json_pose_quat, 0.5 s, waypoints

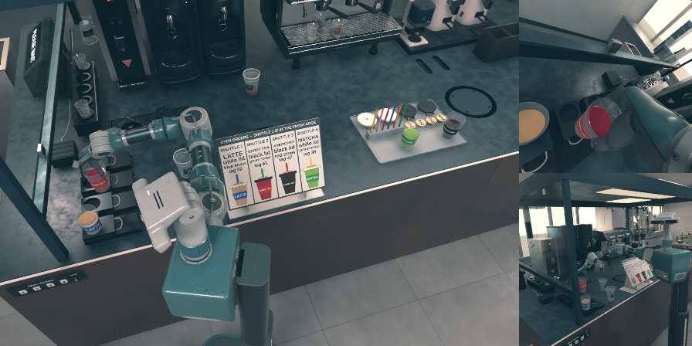R 568 -448 243, 1 0 -100, 87 -49 1, 75, tips 15 5 125, 24 99 126, 6 89 126, -10 43 56, -22 42 50. Base. Camera -162 494 1438, 7 -64 -77, -99 -11 0
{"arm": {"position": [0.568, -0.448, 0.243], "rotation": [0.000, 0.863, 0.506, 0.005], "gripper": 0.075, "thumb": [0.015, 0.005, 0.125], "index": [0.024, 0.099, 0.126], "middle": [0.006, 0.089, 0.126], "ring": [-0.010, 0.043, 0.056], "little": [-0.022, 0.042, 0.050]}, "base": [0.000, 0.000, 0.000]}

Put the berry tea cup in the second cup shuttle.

{"arm": {"position": [0.566, -0.449, 0.203], "rotation": [0.001, 0.863, 0.506, 0.006], "gripper": 0.060, "thumb": [0.015, 0.019, 0.126], "index": [0.024, 0.093, 0.128], "middle": [0.006, 0.078, 0.124], "ring": [-0.010, 0.044, 0.055], "little": [-0.021, 0.041, 0.051]}}
